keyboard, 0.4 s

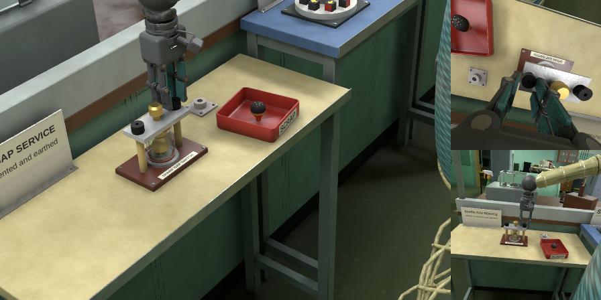R -159 785 1320, -1 100 0, -66 -1 -75, 30. Base. Camera 918, -3 58 82, 100 6 0

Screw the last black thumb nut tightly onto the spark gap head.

> a2 s3 q15 x30
